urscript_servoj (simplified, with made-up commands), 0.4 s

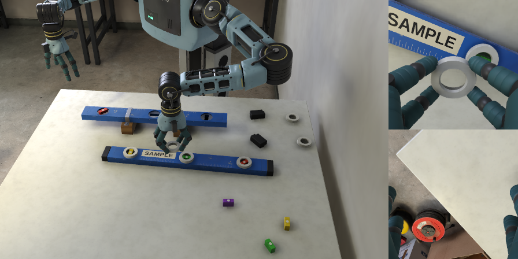R joints 56 57 -55 117 -104 103 140, 422 -229 158, 0 0 -100, -6 100 0, 112, tips 19 -66 131, 19 66 131, -19 66 131, -19 -66 131. L joints 43 80 -58 125 75 -82 12, 368 319 88, 0 0 -100, -86 51 0, 29, tips 19 22 130, 19 -23 131, -19 -23 130, -19 23 130. Torso joints 640. Base. Camera 991 1037 929, -55 -55 -63, -71 71 0
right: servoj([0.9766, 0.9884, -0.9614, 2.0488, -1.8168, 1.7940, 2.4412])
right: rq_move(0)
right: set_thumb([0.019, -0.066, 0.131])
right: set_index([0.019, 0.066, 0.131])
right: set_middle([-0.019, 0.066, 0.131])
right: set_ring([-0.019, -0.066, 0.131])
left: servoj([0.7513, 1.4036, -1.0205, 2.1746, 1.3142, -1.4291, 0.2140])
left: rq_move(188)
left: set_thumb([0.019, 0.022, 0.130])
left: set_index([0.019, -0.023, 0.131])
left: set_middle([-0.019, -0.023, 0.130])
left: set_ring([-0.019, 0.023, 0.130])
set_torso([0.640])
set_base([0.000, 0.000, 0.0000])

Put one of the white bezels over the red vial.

right: servoj([0.9747, 0.9900, -0.9613, 2.0495, -1.8170, 1.7915, 2.4405])
left: servoj([0.9177, 0.9366, -1.1537, 2.1554, 1.1853, -1.6635, 0.1623])
left: rq_move(221)
left: set_thumb([0.019, 0.012, 0.127])
left: set_index([0.019, -0.006, 0.125])
left: set_middle([-0.019, -0.006, 0.125])
left: set_ring([-0.019, 0.005, 0.125])
